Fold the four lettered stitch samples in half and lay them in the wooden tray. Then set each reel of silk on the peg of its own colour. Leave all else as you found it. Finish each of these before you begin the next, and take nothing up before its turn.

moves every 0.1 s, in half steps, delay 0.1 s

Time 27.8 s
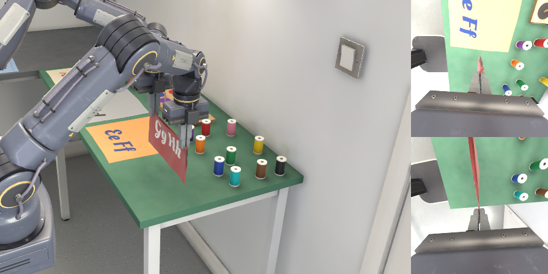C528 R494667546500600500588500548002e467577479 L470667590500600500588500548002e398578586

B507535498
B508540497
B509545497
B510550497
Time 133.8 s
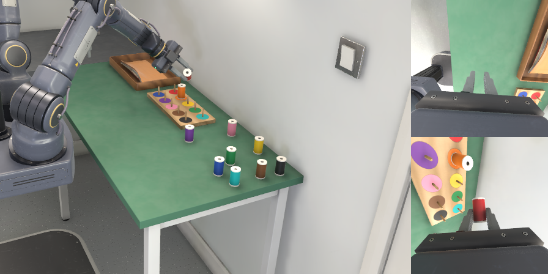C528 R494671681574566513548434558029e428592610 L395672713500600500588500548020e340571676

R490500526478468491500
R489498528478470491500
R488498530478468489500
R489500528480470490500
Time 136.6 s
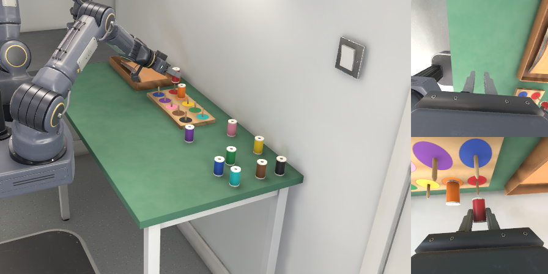C528 R483685715572554544447500585029e424609626 L395672713500600500588500548020e340571676

hold
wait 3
R501496496
hold
hold
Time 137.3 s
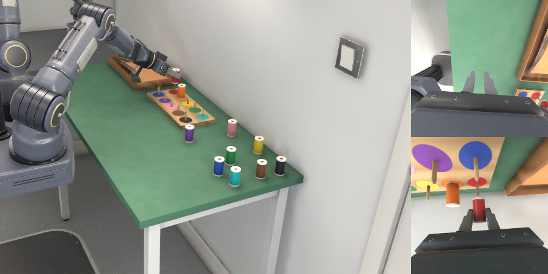C528 R483685715572554544447500585029e424610626 L395672713500600500588500548020e340571676

hold
R497500497
R495502496
R495506496
R497506497
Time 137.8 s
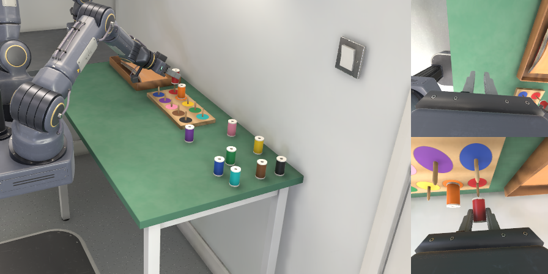C528 R482686715572554544447500585029e424609626 L395672713500600500588500548020e340571676

R499508497
R499510497
R499514497
R499514497
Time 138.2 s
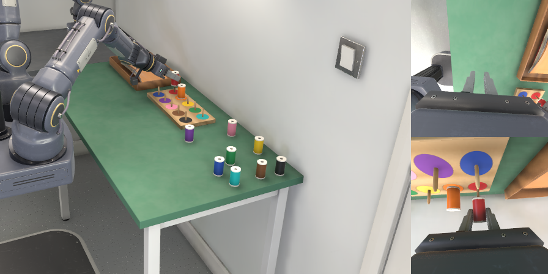C528 R482688715572554544447500585029e424610627 L395672713500600500588500548020e340571676

R499518497
R499520497
R499520497
R499516497
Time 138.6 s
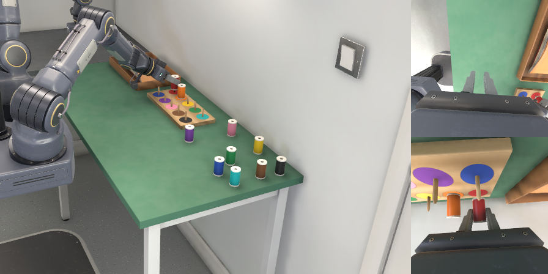C528 R482692715572554544447500585029e423613628 L395672713500600500588500548020e340571676

R499514497
R499510497
R501506498
hold
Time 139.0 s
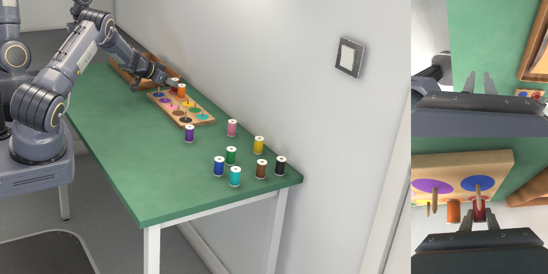C528 R482695715572554544447500585029e423615629 L395672713500600500588500548020e340571676

R499500497
hold
hold
R499502497500500500512
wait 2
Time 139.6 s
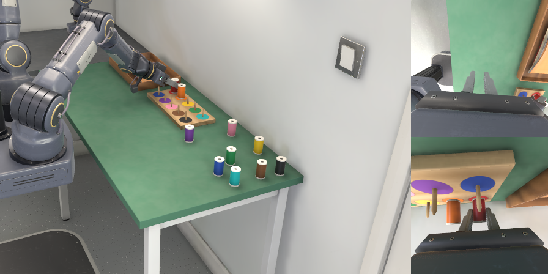C528 R482695715572553545447500585029e423615630 L395672713500600500588500548020e340571676

hold
hold
R499496497
R497492497
R492486493
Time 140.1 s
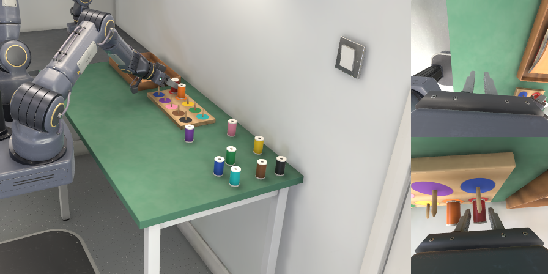C528 R482696715572553544447500585041e423615630 L395672713500600500588500548020e340571676

R485476490e500480489
R479466487
R475458486
R472450484
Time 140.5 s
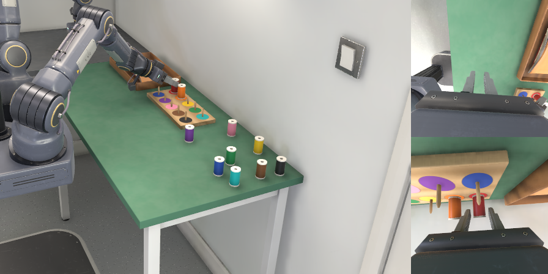C528 R480692713572554544447500585041e422612628 L395672713500600500588500548020e339572675

R476460484
R487480490
hold
R501498498
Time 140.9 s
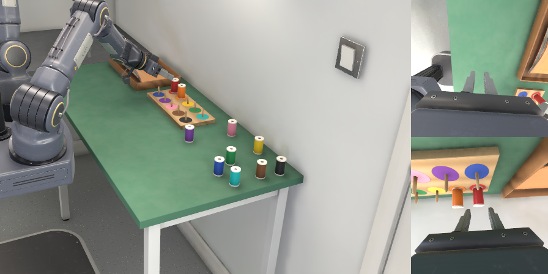C528 R475685711572554545447500585041e420605625 L394672713500600500588500548020e339572676

hold
R501488492502504501510
R500474483507506505500
R503458471513512511500
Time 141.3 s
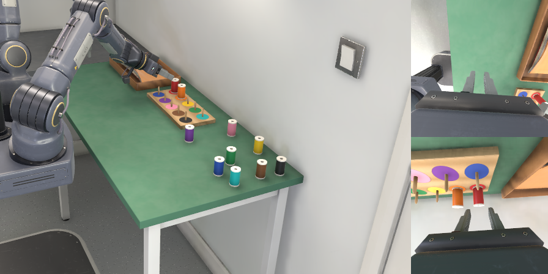C528 R475684711572554544448500586041e420605624 L395672713500600500588500548020e339572676

R508448458519518518500
R515450450522522520500
R519468452522522520500
R522482455522524521500
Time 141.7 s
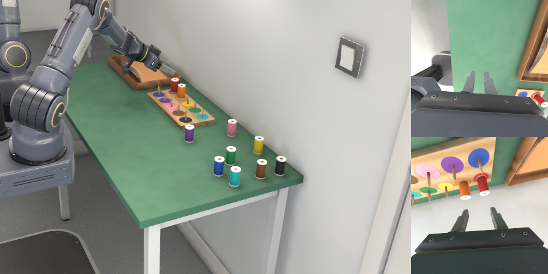C528 R477675703571556543459484590051e422596617 L395672713500600500588500548020e339572675

R526488456523526522500
R527490455524526520500
R527490455522526520500
R527492455522526520500
